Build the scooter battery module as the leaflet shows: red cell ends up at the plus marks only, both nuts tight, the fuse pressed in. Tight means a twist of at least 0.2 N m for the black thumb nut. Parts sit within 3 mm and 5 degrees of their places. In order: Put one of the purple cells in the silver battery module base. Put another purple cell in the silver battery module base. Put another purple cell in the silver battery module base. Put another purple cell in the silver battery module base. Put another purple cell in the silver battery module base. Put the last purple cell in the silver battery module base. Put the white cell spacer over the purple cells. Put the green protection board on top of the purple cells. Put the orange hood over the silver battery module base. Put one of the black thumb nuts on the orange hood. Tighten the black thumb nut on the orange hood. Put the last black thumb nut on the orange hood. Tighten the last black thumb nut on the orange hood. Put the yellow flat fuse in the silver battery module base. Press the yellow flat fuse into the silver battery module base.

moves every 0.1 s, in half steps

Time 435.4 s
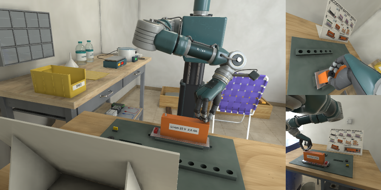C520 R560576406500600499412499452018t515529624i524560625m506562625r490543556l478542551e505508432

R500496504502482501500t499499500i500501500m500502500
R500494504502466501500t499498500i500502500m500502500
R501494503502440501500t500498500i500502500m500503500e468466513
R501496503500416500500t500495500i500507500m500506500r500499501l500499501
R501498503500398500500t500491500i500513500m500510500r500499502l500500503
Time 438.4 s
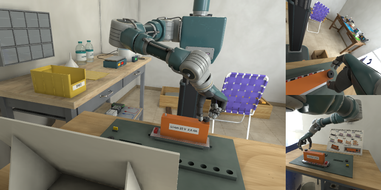C520 R561575406501600499583500556042t515518624i524575626m506575625r490540566l478539560e484508442

R504500502499386502500e591506449
R501500503501386503500
R499500502500386504500e591496460
R500500500498388504500e585486468
R502500501498394504500
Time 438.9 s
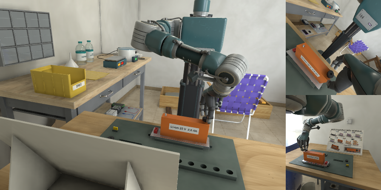C520 R561575407502600500506500600042t515518624i524575626m506575625r490540566l478539560e506508432

R502504501498432504500
R500512500498472504500
R498508499
hold
hold
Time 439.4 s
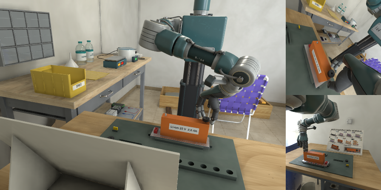C520 R561576406501600500466500594042t515518624i524575626m506575625r490540566l478539560e511508430

Rt500502500i500497500m500498500
Rt500504500i500495500m500496500
Rt500504500i500495500
Rt500504500i500495500m500496500
Rt500503500i500495500m500496500
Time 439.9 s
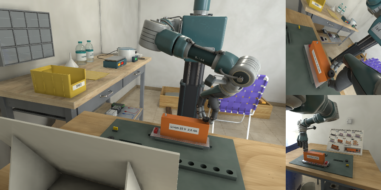C520 R561576407500600499466501594033t515522624i524570626m506571625r490540566l478539560e511508430

Rt500503500i500495500m501496500
Rt500503500i500494500m501496500
Rt500504500i500494500m500496500
Rt500504500i500494500m500496500
Rt500504500i500499499m500496500
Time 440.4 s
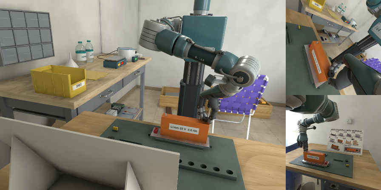C520 R561576407500600499466501594022t515527624i524563626m506565625r490540566l478539560e511508430

Rt500499500i500500499m500496500
Rm500496500
Rm500495500
Rt500505499i499498499m500499499
Rt501510498i499496499m500497498r500500497l501500498
Rt501508498m500498498
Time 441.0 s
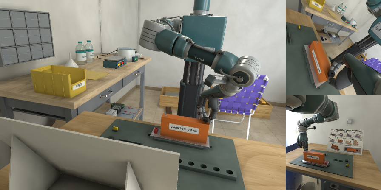C520 R561576406500600499466501594019t515528624i524563625m507561625r490540565l479539559e511508430

Rt501508498m499497498r500500497l501500497
R501500503500504500500t501510498i499494499m499495498r500500497l501500497
R499500502500524500500r500500497
R498498504500548500500r500500497l500500498e477502506
R498500504500576500500r500500497l500500498
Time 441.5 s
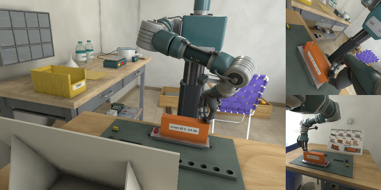C520 R561576407500600499489501599018t514528624i523562625m506561625r490540560l479539555e508508431

R499500502500598500500t503512497l500500498e436508522
R501500503500608500500t503514496i499494498m500495498r500501497l500501498
R501500503500610500500t504515496m500494498l500501498e417506537
R501500503498612499500i499493498
R499500502498612499500r499501499l500501499e411490552
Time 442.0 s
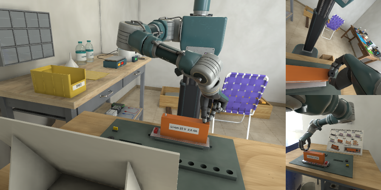C520 R561576406499600499576501565017t513529624i523562625m506560625r490541557l479540552e489509439

R498500504499610497500l500501499
R500500504499608497500e430470551
R501500503498600499500i499493497r500502499l500501499
R501500503498590499500e478426524
R502502501498576499500
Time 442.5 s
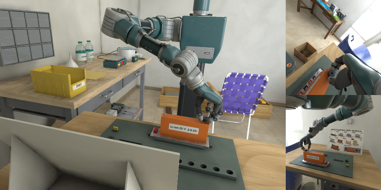C520 R560576406499600500599500483017t514530624i524562625m506561625r490543556l478542551e474499449

R502500501500558500500
R504500502500542500500t503512497m500495498e531424494
R502500501500536500500t502510497i499493498m500496498e541424490
R503500504499534502500t502509498i499494499m500497499e538436493
R502500505500532500500
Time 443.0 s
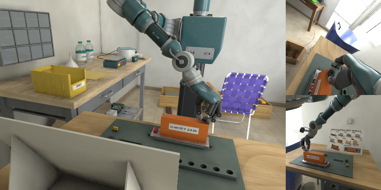C520 R560576406499600500586501449018t514529624i524562625m506561625r490543556l478542551e482479449

R504500505500536500500e477536506
R504502505500554500500t503512497i499494498m500495498e446598512
R503502504500574500500t504513497i499493498
R502502501498592499500t505515496m500494498
R504502502499602502500t504514496i499492497e522566471
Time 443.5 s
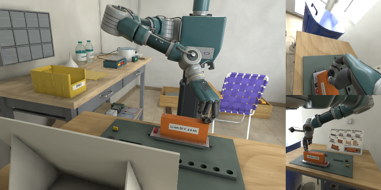C520 R560576406500600500549500413017t514530624i524562625m506561625r490543556l478542551e475496450

R504500502499610502500
R504502500499612502500e568538445
R504500502499612502500
R504500502499610502500e584530449
R502500501499612502500e584528457
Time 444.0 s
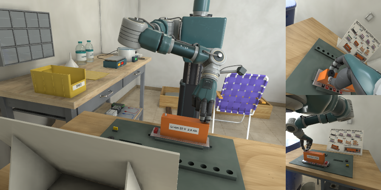C520 R560576406500600499447500415017t514529624i524562625m506560625r490543556l478542551e492507437

R502500501499612502500e583514463
R503500504501592503500e567490472
R501500503501550503500
R502500501502516501500
hold
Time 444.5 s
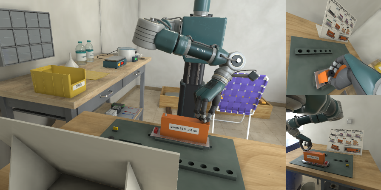C520 R560576406500600499412499453017t514529624i524562625m506560625r490543556l478542551e505507432

Rt505515496
hold
Re496526503
Re493544505
R502500501t503510498i499495499m500497499e490542506
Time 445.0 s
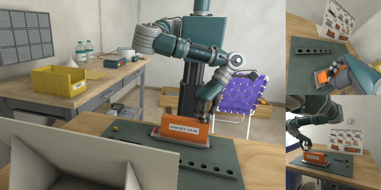C520 R560576406500600499412499453017t514529624i524562625m506560625r490543556l478542551e504511432

R502496501502498501500t501502500i500499500m500499500e493530505
R502494501502492501500t500499500i500501500m500501500e491514504
R502492501500480500500t500499500i500501500m500501500e486500506
R504492502500460500500t500498500i500502500m500502500e473482508
R503496504502434501500t500498500i500503500m500503500e458468514
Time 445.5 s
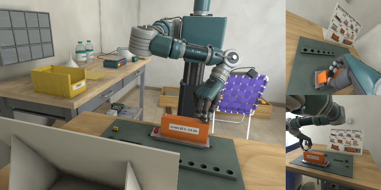C520 R560575406500600500424499435022t514526625i524564625m506563626r490543556l478542551e501513434

R501500503502412501500t501494500i500507500m500510500r500499502l500499501
R502498501500398500500t501492500i500510500m500515499r500497503l501497503e423460534
R502498501500390500500t501494500m500511499r500499505l500499504
R501500503502388501500m500504500r500499504l500499503e414462556
R501500503503388499500l501499506
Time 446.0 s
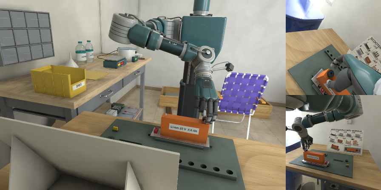C520 R560575406499600500498500400042t515519625i524574625m506576625r490541561l478540554e482503443

R504498502501390498500i499501500r500500502e434462556
R504500502501398498500r500500502
R504498500501418498500r500500502
R503498499501438498500r500500502
R503498499501448498500r500500502e511448501
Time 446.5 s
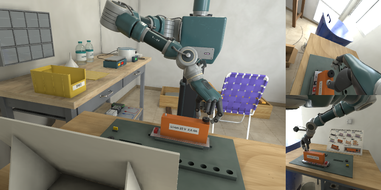C520 R560575406499600500575501433042t515518625i523575625m506575625r490541564l479539559e474492451

R502500501501450498500r500500502
R503498499500452500500e512480495
R503500499500454500500
R504502502500452500500
R504500502500452500500
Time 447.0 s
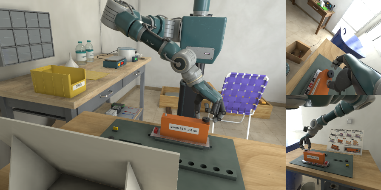C520 R561575406499600499594501466042t515518625i523575625m506575625r490541566l479539559e475491450

R504498502500450500500
R504500502500434500500e507564488
R503500504500414500500
R505500503500400500500e546550461
R504500502500392500500
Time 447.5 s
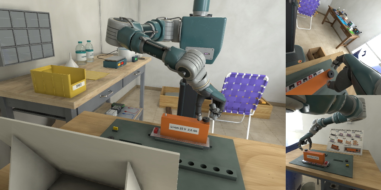C520 R561575406500600499592500540042t515518625i523575625m506575625r490541566l479539559e478507446

R504500502502388501500e581524446
R503502504501386503500
R503500504499386502500e592498451
R501500503499386502500
R500498500498386504500e587488465
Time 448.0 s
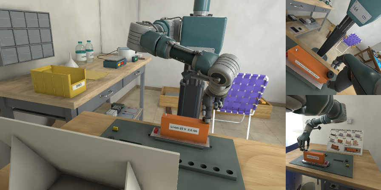C520 R561575407502600500515500599042t515518625i523575625m506575625r490541566l479539559e500510434

R500500500498388504500
R500504500498416504500e558488481
R500508500498458504500
R500508500498488504500
R500506500
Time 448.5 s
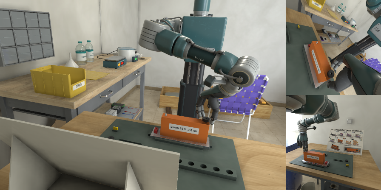C520 R561576407501600500466500594042t515518625i523575625m506575625r490541566l479539559e511508430

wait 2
Rt500501500m500499500
Rt500505500i500496500m500495500
Rm500495500
Rt500505500i500495500m500495500
Rt500505500i500496500m500495500
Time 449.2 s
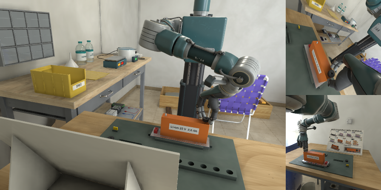C520 R561577407500600500467500594033t515523625i523571625m506570625r490541566l479539559e511508430

Ri500496500m500495500
Rt500505500i500496500m500495500
Rt500505500i500496500m500495500
Rt500500499i500496500m500495500
Rt500499500i500495500m500494500
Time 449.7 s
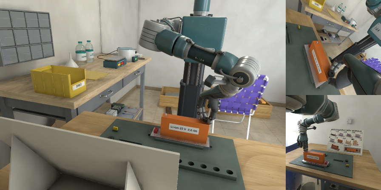C520 R561577406500600500467500594022t515527625i523565625m506563626r490541566l479539559e511508430

Ri500495500m500499500
Ri500495500
Rt501506499i500499500m500497499
Rt501512497i499497499m500494498r500500498l500501498
Rt501511497r500500497l501500497
Rt501511497i499496498m499494497l501500497
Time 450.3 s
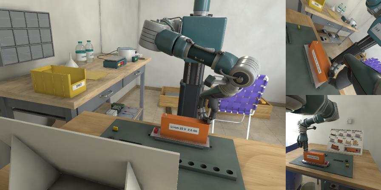C520 R561577407500600500467500594019t515528624i523562626m507561626r490541564l479539558e511508430

R501498503500514500500t501511497i500495498m499493497r500500497l501500497
R498498504499538502500r500500497
R498498504499566502500t501512497l500500498e462512512
R498498504500590500500t502513497r500500497l500500498e446512516
R501498503501606498500t502515496i499495498m500492497l500500498
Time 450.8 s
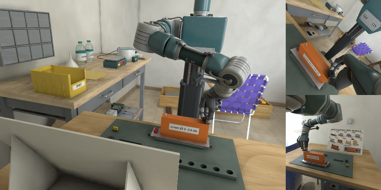C520 R561577407499600500508501600019t514527624i524561625m506561625r490540560l479539554e504510432

R499498502498610499500t503516495i499494498r500501497l500501498e418508535
R499498502498610499500e414500542
R501498503498612499500l500501499e413492549
R501500503498612499500t503515496m499491496r499501499l500501499
R501498503498610499500e423474554
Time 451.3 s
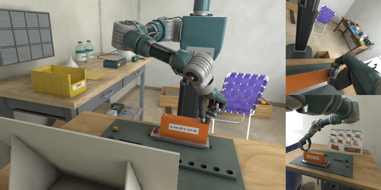C520 R560577406499600499588501548018t514528624i524561625m506561626r490542557l479541552e482509443

R501498503499604497500
R501498503499594497500r500501499l500501499e464436533
R502500501500584500500
R502500501500566500500e509412505
R501498503498550499500
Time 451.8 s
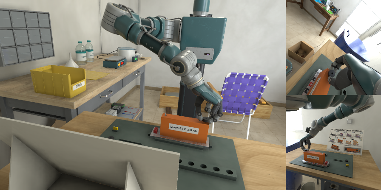C520 R560577406499600500596501471018t515529624i524561625m505561626r490543556l478542551e475493450

R501498503497540501500e531426494
R501500503499538502500e525448495
R503500504500538500500t503512497i498495498e502490501
R503500506500544500500t502510498i498495499m500493497e473548508
R502500505500562500500t502512497m500492497
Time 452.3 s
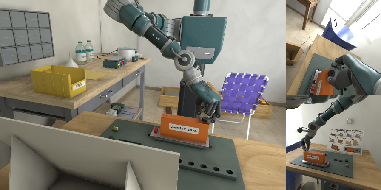C520 R560577406499600500579500439018t515528624i523562625m505561626r490543556l478542551e477486450

R501500503500580500500t502514496i499494498m500491496
R502500501500596500500i499492497m500490496
R502500501499606502500e532560465
R502500501499610502500e559540450
R502500501499610502500t502514496
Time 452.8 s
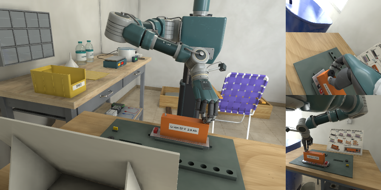C520 R560577406500600500507500400018t515529624i524561625m506561625r490543556l478542551e480503445

R502500501499610502500e583540447
R503500504499612502500e590540450
R503500504501612503500e586532458
R503500504501610503500e583500463
R503498504501578503500e566480474
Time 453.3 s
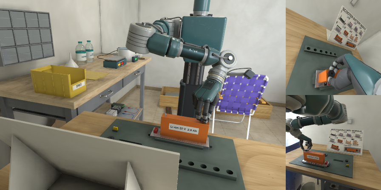C520 R560577406501600499421500439017t515528624i524561625m506560625r490543556l478542551e501510433

R504498502501536503500
R501498503502510501500
hold
Rt502514497i499495499m500493497
R503498504502498501500t501506499i499498500m500497499
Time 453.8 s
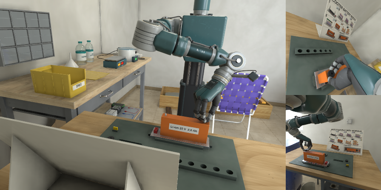C520 R560577406500600500412499453017t515528624i524561625m505560625r490543556l478542551e505508432

R504494502500496500500t499500500i500500499m500501500
R502492501500486500500t500499500i500501500m500501500
R502492501500472500500t500498499i500501499m500501499
R502492501500448500500t500498499i500502500m500501499e467470512
R502496501500422500500t500496500i500504500m500503500e453464520
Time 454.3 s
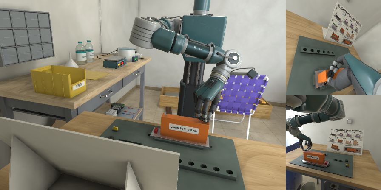C520 R560575406500600500424500435022t515526624i524563625m505563625r490543556l478542551e501505433

R501498503500402500500t500491501i500510501m500512500r500500503l500498504
R501500503500394500500t500493501i500510501r500499504l500499503e421462542
R502500501500390500500t500496500m501509500r500498507l501498506
R504500502502388501500m501503500r500499504e418466556
R504500502503386499500r500501504l500500503e426466558
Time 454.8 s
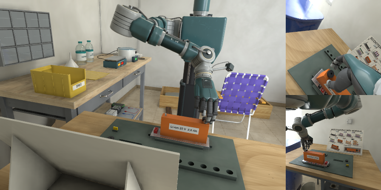C520 R560575406499600500497500400041t515518624i524574626m506575625r490541562l478540556e483496443

R504500502501388498500r500500502l500500502e452452547
R502498501499414497500r500500502l500500502
R503496499499448497500l501499502
R503498499501470498500r500499501
R503500499500478500500r500499501
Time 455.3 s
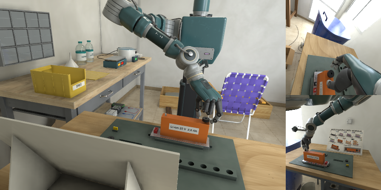C520 R560575406499600500567500426042t515518624i524575626m506575625r490541565l479539559e477485450

R502500501500478500500r500499501
R504500502500478500500
R504500502500478500500
R503500504500478500500
R501500503502478501500e543446491
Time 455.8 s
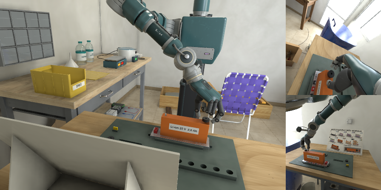C520 R561575406500600499581500441042t515518624i524575626m506575625r490540566l479539560e483477449

R502500501502478501500
R505500498498474499500
R506500501498466499500e428600512
R500502504500458500500
R496500503500456500500e445612514
